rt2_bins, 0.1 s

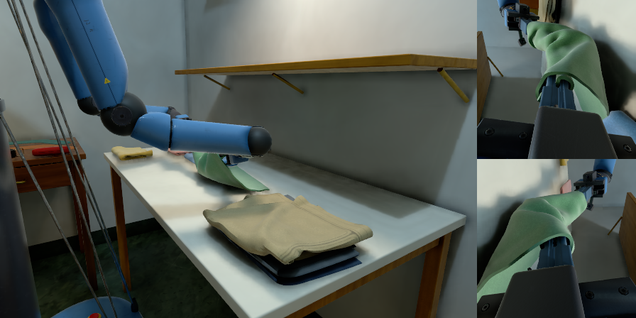R 483 -126 136, 7 96 -29, -5 29 96, 3. L 494 98 137, 8 -95 -29, 4 30 -95, 3. Base. Camera 16 -956 350, 52 82 -25, 84 -54 0

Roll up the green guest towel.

0 125 129 123 121 129 129 254 124 129 124 133 129 127 254 128 128 128
